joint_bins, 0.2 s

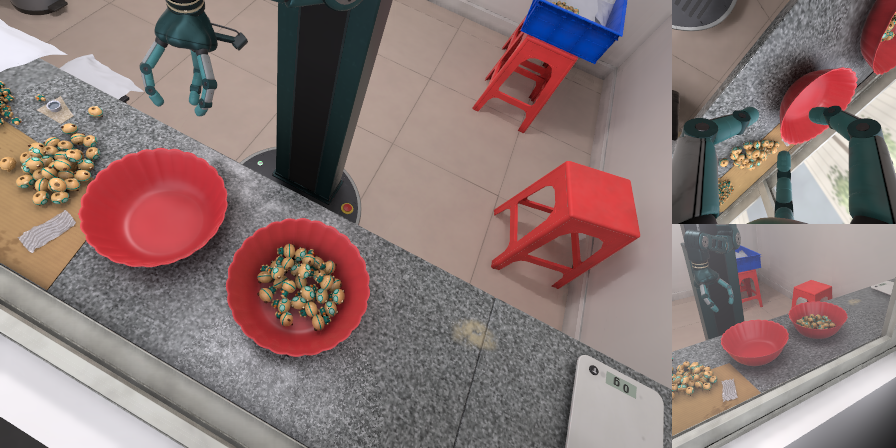R joints 46 -20 127 -6 -109 -65, 272 -108 146, 54 16 -83, 79 25 57, 68, tips 0 -42 153, 36 21 152, -37 21 153. Torso joints 780. Camera 638 306 670, -48 -9 -88, -45 88 15

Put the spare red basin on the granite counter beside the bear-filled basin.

done
